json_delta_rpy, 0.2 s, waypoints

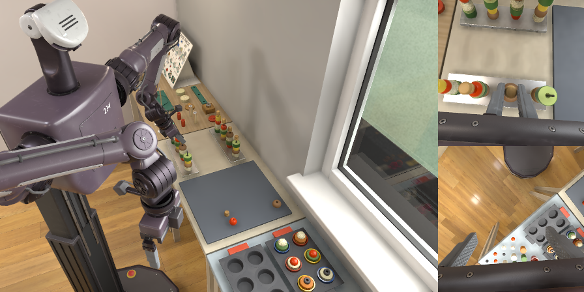R 388 -214 478, 0 0 -100, 0 100 0, 110. L 134 521 142, 39 32 -86, 62 -78 -1, 20. Base. Camera 636 -639 1166, -21 73 -65, 96 27 0

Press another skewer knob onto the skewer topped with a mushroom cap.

{"right": {"position": {"x": 0.7, "y": 1.1, "z": -0.1}}, "left": {"position": {"x": 1.1, "y": -2.1, "z": -10.0}, "rotation": {"roll": -0.8, "pitch": 0.2, "yaw": 0.0}, "grip": 0.00}, "base": {"forward": 0.0, "left": -0.2, "turn_left": 0.0}}
